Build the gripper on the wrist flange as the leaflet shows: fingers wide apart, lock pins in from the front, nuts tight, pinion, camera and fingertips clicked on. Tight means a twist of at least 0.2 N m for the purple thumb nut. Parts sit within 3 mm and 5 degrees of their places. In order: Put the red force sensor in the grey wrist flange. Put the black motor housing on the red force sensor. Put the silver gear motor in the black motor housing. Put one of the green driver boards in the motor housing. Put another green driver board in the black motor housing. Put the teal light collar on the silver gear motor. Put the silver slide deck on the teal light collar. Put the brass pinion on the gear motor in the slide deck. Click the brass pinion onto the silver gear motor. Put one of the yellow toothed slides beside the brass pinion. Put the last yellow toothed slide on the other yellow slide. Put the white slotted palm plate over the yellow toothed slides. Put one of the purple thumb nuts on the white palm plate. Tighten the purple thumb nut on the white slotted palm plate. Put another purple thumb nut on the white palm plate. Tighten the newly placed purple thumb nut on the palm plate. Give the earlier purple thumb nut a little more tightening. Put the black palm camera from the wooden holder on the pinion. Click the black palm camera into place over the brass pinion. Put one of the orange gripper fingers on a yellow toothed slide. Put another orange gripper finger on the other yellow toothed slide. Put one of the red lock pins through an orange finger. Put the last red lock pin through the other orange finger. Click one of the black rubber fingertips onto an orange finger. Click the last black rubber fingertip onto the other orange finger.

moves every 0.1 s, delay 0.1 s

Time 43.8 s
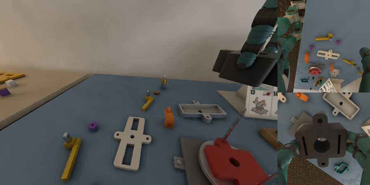C530 R552507296500600500581500558078t500449646i512544647m488544647e623455272 L429506275530595505490498600126t500575645i512426647m488426647e367450212 E491530

hold
hold
R500499500 B499500499
B496497490
B491492475
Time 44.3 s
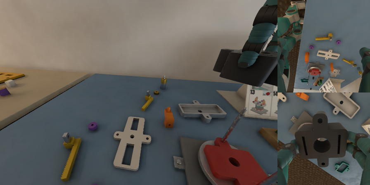C530 R553507295500600499582500557078t500449646i512544647m488544647e624455271 L430506275530595505491498600126t500575645i512426647m488426647e368450213 E491530

B484487458
B478484445
B475482437
B474481435
B476482438
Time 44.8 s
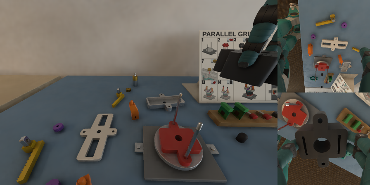C531 R559505294500600499584500554078t500449646i512544647m488544647e628453267 L435504279530595504495498600126t500575645i512426647m488426647e370448219 E491530

B479485446
B484489459
B491493476
hold
hold
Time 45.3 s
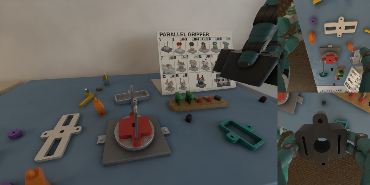C530 R548507295500600500581500558078t500449646i512544647m488544647e619456272 L426507274530595505491497600126t500575645i512426647m488426647e363450212 E491530

hold
hold
hold
hold
hold
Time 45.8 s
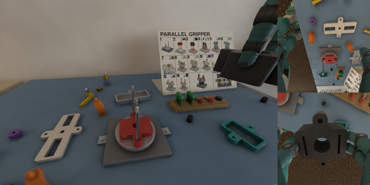C530 R548507295500600499581500558078t500449646i512544647m488544647e619456272 L425507274530595505490497600126t500575645i512426647m488426647e363450211 E491530

hold
hold
R488499499500503500500
R474499500500506500500
R461500500500509500500
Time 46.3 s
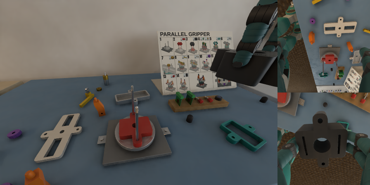C530 R543507295500600499584500555078t500449646i512544647m488544647e615457276 L425507274530595505490497600126t500575645i512426647m488426647e363450211 E491530

R453500500500512500500
R449501500500513500500
R448501500500513500500
R449504499500513500500
R450506499500513500500e451501520
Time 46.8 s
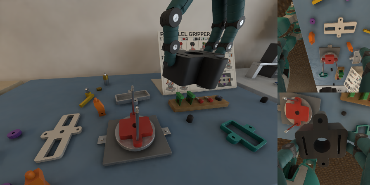C531 R516508295501600499594499533078t500449646i512544647m488544647e589461293 L425507274530595505490498600126t500575645i512426647m488426647e363450211 E491530

R454509500500512500500e455501515
R460511500500510500500
R470511499500508500500
R479508499501506501500
R490505500
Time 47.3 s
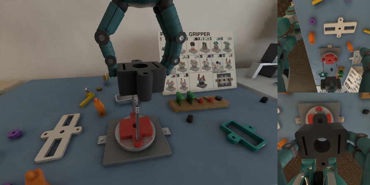C531 R496514294502600499599498516078t500449646i512544647m488544647e570463299 L425507274530595505490498600126t500575645i512426647m488426647e363450211 E491530

hold
hold
R500499500
hold
R499503500
R500507500
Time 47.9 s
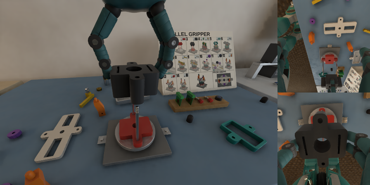C531 R496515294501600500599499516078t500449646i512544647m488544647e570463299 L425507274530595505490498600126t500575645i512426647m488426647e363450211 E491530

R500511500
R500511500
R500510500
R500508500
R500506500
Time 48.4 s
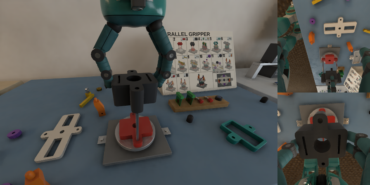C531 R496520294501600500599499516078t500449646i512544647m488544647e570466299 L425507274530595505490498600126t500575645i512426647m488426647e363450211 E491530

R500504499
hold
R500500500
hold
R500499500500500499500
